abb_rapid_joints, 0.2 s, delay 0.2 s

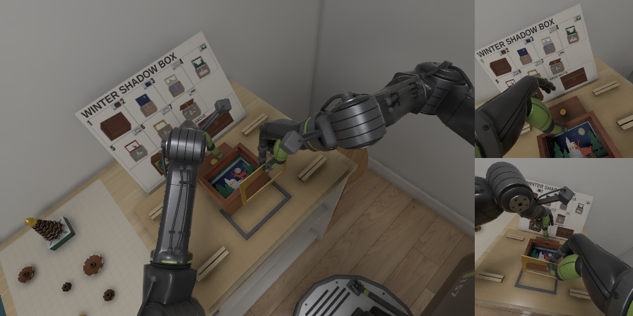R joints 72 30 -61 125 45 -96 97, 456 -20 234, 9 41 -91, 99 -17 3, 0, tips 16 39 124, 17 51 125, 7 45 62, -10 43 56, -22 42 51. L joints 70 17 -60 76 46 -70 57, 639 13 162, 1 -32 -95, -100 0 -1, 81, tips 15 0 125, 23 -95 126, 6 -97 125, -10 -40 66, -21 -39 60. Torso joints 450. Base. Camera 229 161 728, 48 -26 -84, -66 -74 -15
T_ROB_R: MoveAbsJ [71.6,30.0,-60.5,125.5,45.3,-95.8,96.6], vmax, fine, tool0;
T_ROB_R: g_MoveTo 0.0;
T_ROB_R: Set_thumb [16.0,38.6,124.3];
T_ROB_R: Set_index [17.0,50.6,125.4];
T_ROB_R: Set_middle [6.7,44.8,62.4];
T_ROB_R: Set_ring [-10.2,43.5,56.0];
T_ROB_R: Set_little [-22.0,42.1,51.0];
T_ROB_L: MoveAbsJ [70.1,16.7,-59.6,75.9,45.6,-70.1,56.5], vmax, fine, tool0;
T_ROB_L: g_MoveTo 80.6;
T_ROB_L: Set_thumb [14.8,-0.4,124.8];
T_ROB_L: Set_index [23.4,-95.3,125.6];
T_ROB_L: Set_middle [6.0,-96.8,125.4];
T_ROB_L: Set_ring [-10.2,-40.5,65.7];
T_ROB_L: Set_little [-21.2,-39.3,59.8];
Set_torso [450.3];
Set_base [0.0,0.0,0.0];

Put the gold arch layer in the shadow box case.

T_ROB_R: MoveAbsJ [67.9,47.2,-54.2,129.9,53.5,-87.6,88.6], vmax, fine, tool0;
T_ROB_R: Set_thumb [17.7,49.6,120.4];
T_ROB_R: Set_index [18.6,39.7,120.7];
T_ROB_R: Set_middle [6.7,44.8,62.3];
T_ROB_R: Set_ring [-10.3,43.7,55.9];
T_ROB_R: Set_little [-21.4,41.6,50.9];
T_ROB_L: MoveAbsJ [70.9,17.4,-64.0,84.0,38.8,-77.7,61.5], vmax, fine, tool0;
T_ROB_L: g_MoveTo 47.4;
T_ROB_L: Set_thumb [14.8,-18.2,124.8];
T_ROB_L: Set_index [23.4,-77.4,125.4];
T_ROB_L: Set_middle [6.0,-79.1,125.5];
T_ROB_L: Set_ring [-10.3,-40.5,65.2];
T_ROB_L: Set_little [-20.8,-39.4,59.8];
